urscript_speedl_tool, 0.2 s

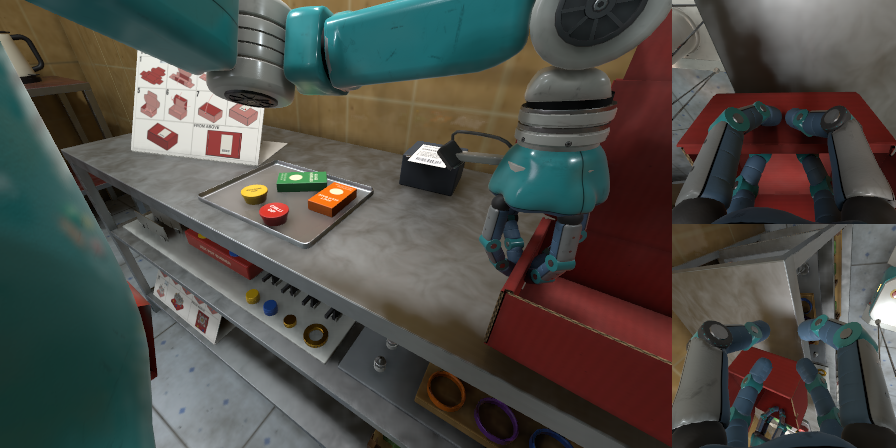R 419 134 -118, 18 86 48, -98 18 5, 36, tips 0 -24 123, 24 0 123, 0 25 123, -24 0 123. L 194 199 216, 11 99 -9, -2 9 100, 10, tips 0 11 122, 12 0 122, 0 -12 122, -12 0 121. Base. Head 49 34. Camera 1055, 0 57 82, 100 0 0

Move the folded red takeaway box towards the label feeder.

speedl(in_tool([0.000, 0.000, 0.000, 0.00, 0.00, 0.00]), a=5) # right
rq_move(182) # right
set_thumb([0.000, 0.000, 0.000]) # right
set_index([0.000, 0.000, 0.000]) # right
set_middle([0.000, 0.000, 0.000]) # right
set_ring([0.000, 0.000, 0.000]) # right
speedl(in_tool([0.115, 0.106, -0.005, -0.03, 0.00, -0.20]), a=5) # left
rq_move(254) # left
set_thumb([0.000, 0.000, 0.000]) # left
set_index([0.000, 0.000, 0.000]) # left
set_middle([0.000, 0.000, 0.000]) # left
set_ring([0.000, 0.000, 0.000]) # left
set_base([0.000, 0.000, 0.00])
set_head([0.00, 0.00])
